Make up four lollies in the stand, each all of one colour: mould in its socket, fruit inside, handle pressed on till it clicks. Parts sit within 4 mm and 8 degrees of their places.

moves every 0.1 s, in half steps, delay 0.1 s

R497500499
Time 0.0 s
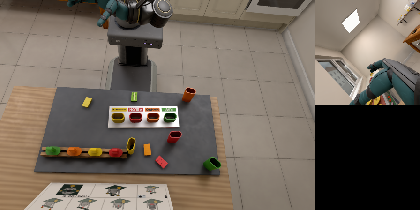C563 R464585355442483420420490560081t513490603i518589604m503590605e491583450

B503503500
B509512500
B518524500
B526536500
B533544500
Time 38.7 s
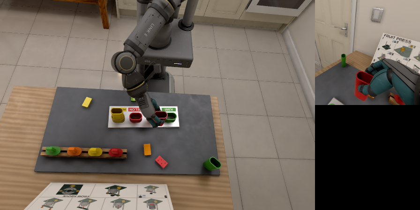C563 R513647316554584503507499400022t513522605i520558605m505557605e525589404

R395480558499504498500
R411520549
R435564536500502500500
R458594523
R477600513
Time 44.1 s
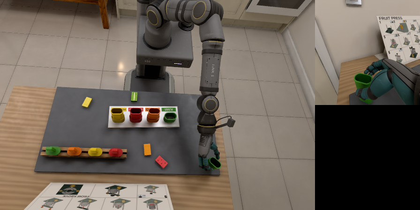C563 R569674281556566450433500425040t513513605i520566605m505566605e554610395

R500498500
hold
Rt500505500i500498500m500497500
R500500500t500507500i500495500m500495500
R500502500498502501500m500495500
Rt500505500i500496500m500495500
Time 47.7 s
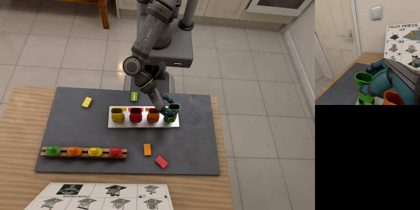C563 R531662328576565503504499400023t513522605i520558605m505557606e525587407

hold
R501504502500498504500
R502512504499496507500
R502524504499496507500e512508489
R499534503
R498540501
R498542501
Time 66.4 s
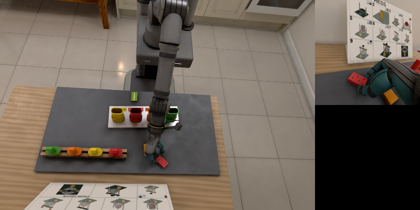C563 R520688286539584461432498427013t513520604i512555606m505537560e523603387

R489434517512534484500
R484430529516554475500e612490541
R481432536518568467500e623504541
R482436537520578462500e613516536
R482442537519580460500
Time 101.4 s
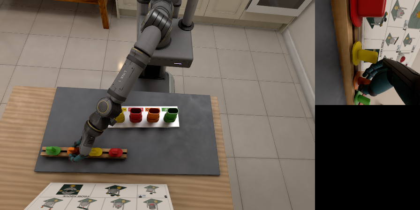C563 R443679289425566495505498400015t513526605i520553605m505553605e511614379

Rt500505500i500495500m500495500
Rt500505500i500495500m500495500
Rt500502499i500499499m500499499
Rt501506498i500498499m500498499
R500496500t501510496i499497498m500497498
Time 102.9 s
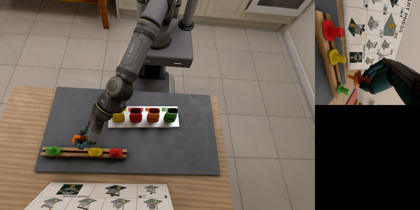C563 R460653298425566494506498400008t513529605i520550606m506550605e516594396

R639470574502502499500
R640476576
R640482576
R640486576502502499500
R639490574
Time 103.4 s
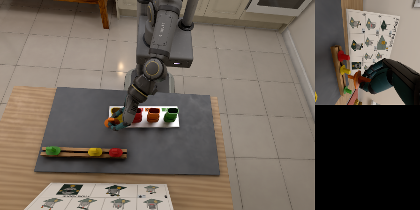C563 R486648312425566495505498400008t513529605i520550606m506550605e523585412

R639496574502502499500
R635506571
R625516565502502499500
R596532550
R564544533
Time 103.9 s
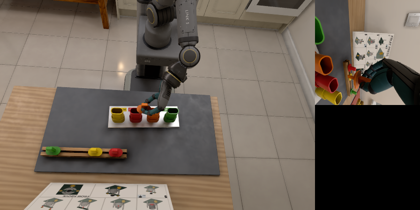C563 R511649324425566496505499400008t513529605i520550606m506550605e525582421

R533540518
hold
hold
hold
hold
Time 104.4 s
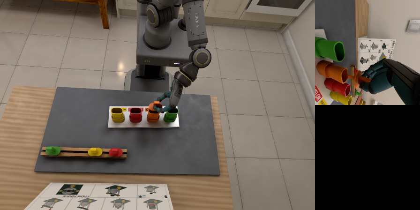C563 R515654327425566496504499400008t513529605i520550606m506550605e526583420

hold
hold
hold
R496498497
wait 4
R498502501499500498500t501514495i499493497m499494497
R496502502498500496500t502520492i499490496m499491496
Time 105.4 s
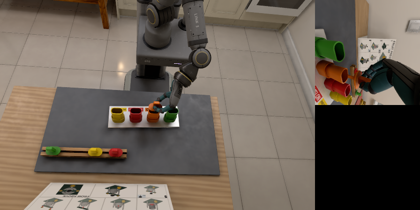C563 R515654327425566496504499400008t513529605i520549605m505550605e526583420

R496508505495500496500
R496514505495500496500i498490496
R497524504
R498530501
R498532501
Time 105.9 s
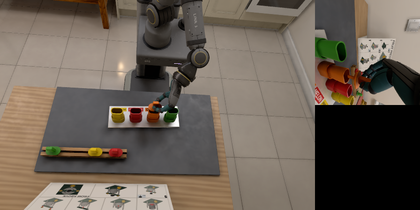C563 R515657327427568495504497400007t513530604i520549605m505549605e526583420

R497532499
R497526499
R497520499
R500516500
R500514500
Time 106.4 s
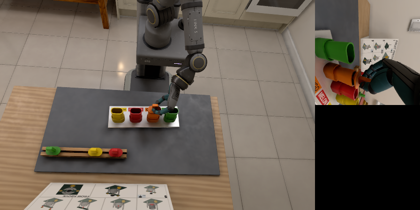C563 R515662327427568495504496400007t513530604i520549605m505549605e528583418

R500514500
R499514498
R497514499
R497516499
hold
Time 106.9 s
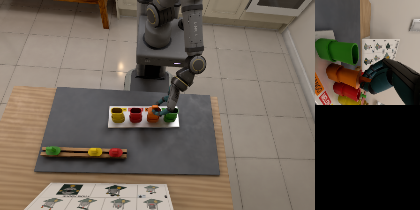C563 R515664327427568494504496400007t512530604i520549605m505549605e529584417

hold
hold
Rt505520492
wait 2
R497506499t503510497i499495498m500495498
R497504499t499500500i500499500m500499500
R497502499t500499500i500501500m500501500
R497500499t500499500i500502500m500502500
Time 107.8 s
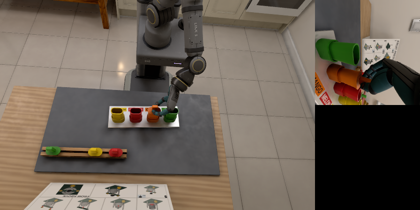C563 R515664327427568494504496400009t510528605i519549605m505550605e529584417

R497498499t501499500i500503500m500503500
R497492499t501498500i500504500m500503500
R497472499t501492500i500508500m500507500
R496446497t501493500i501507500
R490426485t501495500i501504500
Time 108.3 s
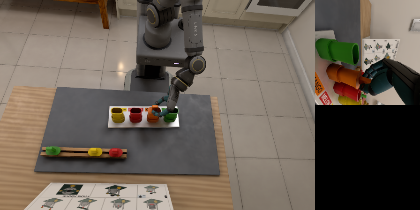C563 R515663327427568495504497400019t511524605i519555605m505555605e528583418

R479418470t501498500
R459442443
R440474417501500502500t501500500
R424512396
R416538386502500504500
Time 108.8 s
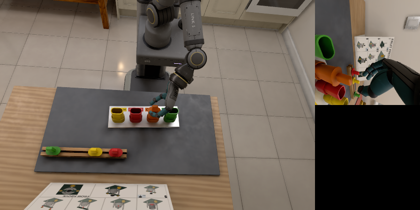C563 R509652319427568495504497400025t512521605i520558605m505558605e527584415

R414558385
R412570386
R412580391499498503500
R415586401
R422588422
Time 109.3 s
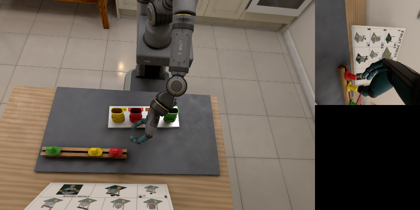C563 R491664296426567496504498400025t512521604i520558605m505558605e528597394

R432584444
R448574467500498500500
R461560483
R474540494
hold
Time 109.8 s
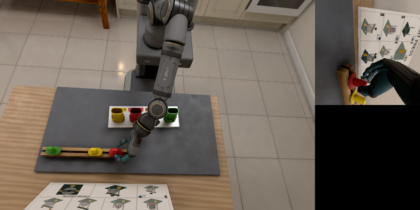C563 R482677289425566496504498400025t513521604i520558605m505558605e527607385

hold
hold
hold
hold
R498500501500498500500t500505500i500496500m500496500
R498500501500496500500
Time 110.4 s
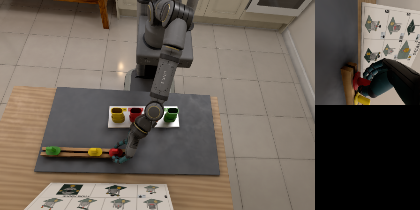C563 R481679289425566495505498400024t513521605i520557605m505558605e527608384

Rt500505500i500496500m500496500
R498500501t500505500i500496500m500496500
Rt500504500i500496500m500496500
Rt500504500i500496500m500496500
Rt500505500i500496500m500496500
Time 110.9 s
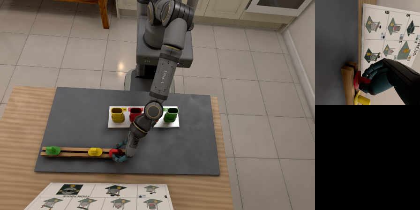C563 R481679289425566494506498400011t513528605i520551605m505551605e527607384

Rt500500499m500495500
Rt500502499i500499500m501500500
R498496501t501507498i499498499m500499499
R498478501t501511497i499498499m500498498
R500454500
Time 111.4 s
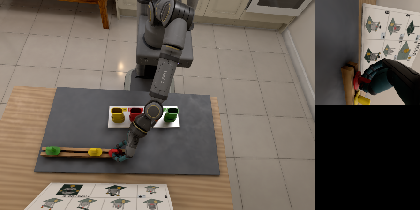C563 R481679289425566494506498400009t513529604i520550605m505550605e527607385

R501422502i499496499
R502396508t500507498m500496499
R511380528
R521378555
R538392584500498500500
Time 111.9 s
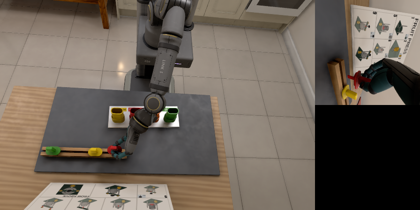C563 R481663291425566494506498400008t513530604i520550605m505550605e523597393

R549414610
R556438627
R559458636502498499500
R556482631
R552504620
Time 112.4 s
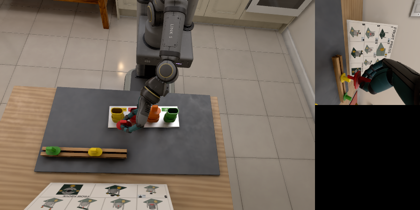C563 R491648311426566492508498400008t513529604i520550605m505550605e522584415

R539530588
R525546557
R511542528
hold
hold
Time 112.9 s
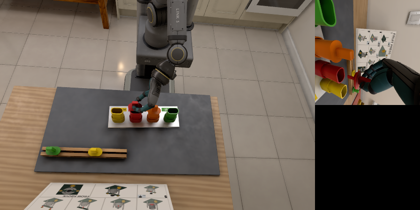C563 R497653326426567493508498400008t513529604i520550605m505550605e521581423

hold
hold
hold
R499500503t501510497i500495498m499495497
R499502503497498499500t502516494i499492497m499492496
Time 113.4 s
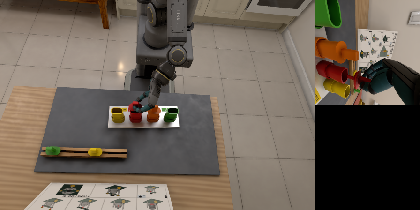C563 R497654326426567493508498400008t513530604i520550605m505550605e521581423

R500508504496496497500t502519492i499491496m499491495
R500514504495496498500t502520492
R500524504i498491497m500491496
R499530503497498499500
R498532501
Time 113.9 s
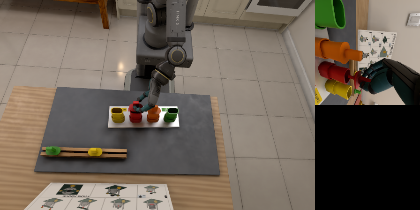C563 R497657327426567490510496401007t513530604i520550605m505550605e521581423

R497530499
R497526499
R497520499
R500516500
R500514500
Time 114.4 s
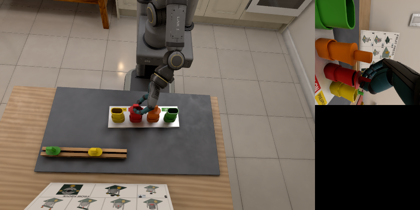C563 R497662327427567489510496401007t513530604i520550605m505550605e522582420

R500514500
R499516498
R499516498
R497516499
hold
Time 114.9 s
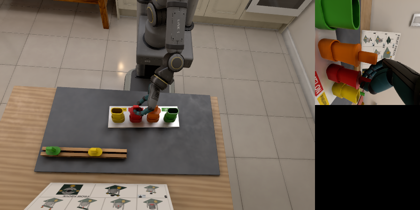C563 R497664327426567489510495401007t512530604i520550605m505550605e523583419

R498512501
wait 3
R497508499t502509497i500495498m500495498
R497504499t501500500i500499500m500499500
R497502499t500499500i500501500m500501500
R497500499t500499500i500502500m500502500
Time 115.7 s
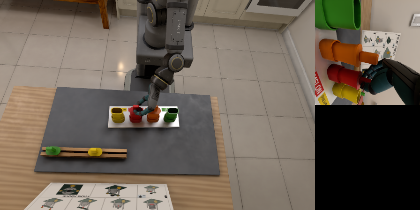C563 R497664327426567489510495401008t511529604i520550605m505550605e523583419

R497498499t500499500i500503500m500503500
R497492499t501498500i500504500m500503500
R497470499t501492500i500508500m500507500
R497444495t502493500i500506500m500505500
R489420483
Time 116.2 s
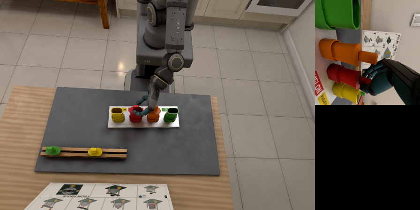C563 R497661327427567489510495401022t511523604i520557605m505557605e522582421

R477412467500502500500
R457434435501504502500
R439464406503506501500
R424502384
R415530376503506501500
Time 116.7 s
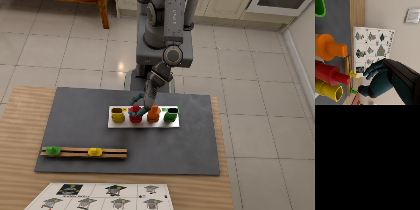C563 R491650317426567492508496400025t512521604i520558605m505558605e522584415

R412552377502504504500
R410568383501504502500
R411584396501504502500
R410598412
R417602436
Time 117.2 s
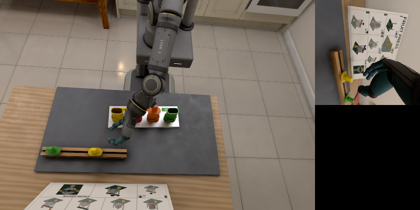C563 R473662294425566496504499400025t512521604i520559605m505558605e521598392

R428598460
R443582479498500501500
R458566491
R473542497
hold
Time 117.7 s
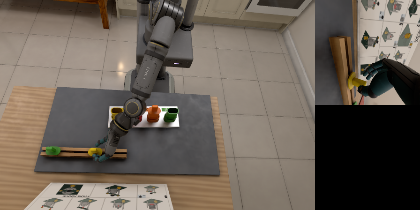C563 R463677289425566496504498400025t512521604i520559605m505558605e519609382

hold
hold
hold
R498502501501498502500t500503500i500498500m500498500
R499502503501494502500t500505500i500496500m500495500
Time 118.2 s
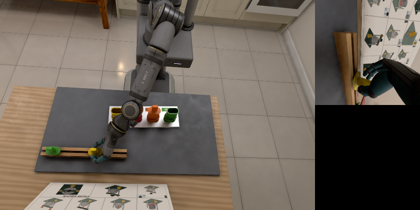C563 R462679289425566496504498400023t513522604i520558605m505557605e519610382

hold
Rt500504500i500496500m500495500
R498500501t500503500i500496500m500495500
R498500501t500503500i500496500m500495500
Rt500504500i500495500m500495500
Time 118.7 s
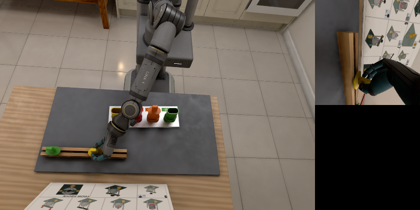C563 R462679289425565494507498400012t513527604i520552605m505550605e520610382

Rt500504500i500495500m500497500
Rt500499500i500495500m500501500
R498496501t500503499i500499499m500498499
R498478501t501508498i500498499m500496498
R498454501t501511497m500495498
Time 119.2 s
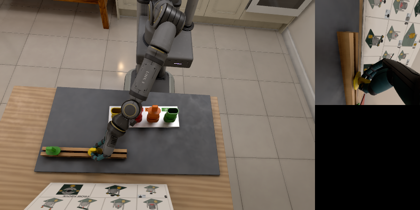C563 R462678289425565494507498400009t513528605i520549605m506549605e520609382

R501422502t501509497i499497499
R504398507t501509497m499495498
R513382527i499496498
R524378551
R538392582502498499500
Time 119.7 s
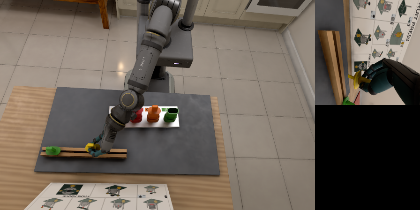C563 R464659293425565494507498400008t513528604i520549605m505548605e516599391

R550412607
R560436625501498497500
R565458633
R562482628501498497500
R555504616
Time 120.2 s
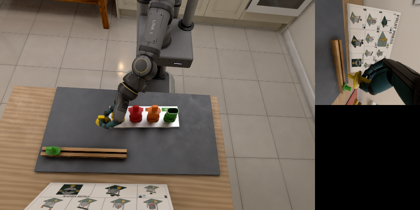C563 R474648313425566493508498400008t513528604i520549605m505548605e519584413

R541530587
R527546556
R513542527
R504528511
hold
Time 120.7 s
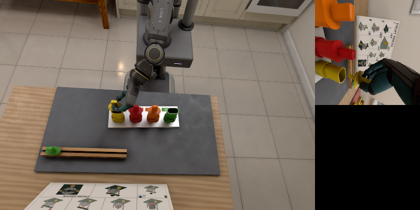C563 R479654325425566492509498400008t513528604i520549605m505548605e518581422

hold
R500502500502500499500
hold
hold
hold
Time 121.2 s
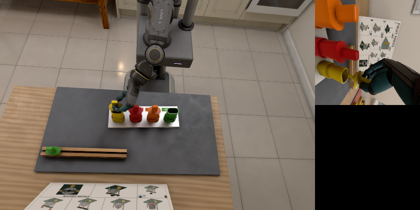C563 R479654325426567493509499400008t513528604i520549605m505548605e518581422

R498506501504496503500t500510497i499495499m500494498
R497514504505494504500t501516494i499492498m500491496
R497526504505494504500t501520492i498490497m500490495
R499532503
R500534500m499490495
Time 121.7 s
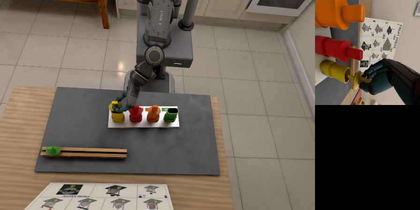C563 R479657326425565492511501401007t513529604i519549605m506548605e518582420

R500532500
R500526500
R500520500
R499516498
R499514498
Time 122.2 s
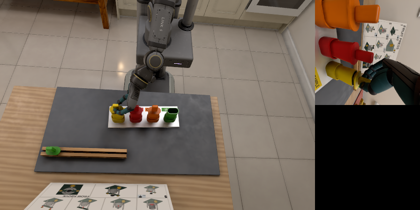C563 R479662326425565492511501401007t513529604i519549605m506548605e519583418

R499514498
R498514501
R498514501
R498516501
hold
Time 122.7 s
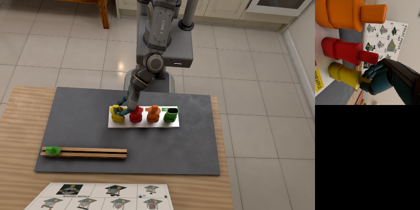C563 R479664326424565492511501401006t512529604i519549605m506548605e519583416

hold
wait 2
R497508499t503515495i499493498m499492497
R497504499t501505499i500498499m500497499
R497502499t500499500i500501500m500501500
R497500499t500499500i500502500m500501500
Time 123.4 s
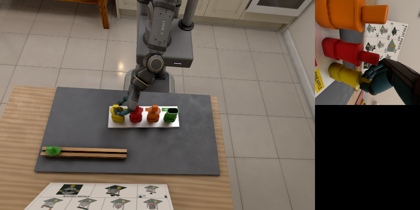C563 R479664326425565492511501401009t511528604i519549605m506548605e519583416

R497498499t500499500i500502500m500502500
R497494499t500498500i500503500m500502500
R497474499t501495500i500506500m500507500
R496450497t501493500i500507500m500509500
R489422488t501495500i501506500m500507500
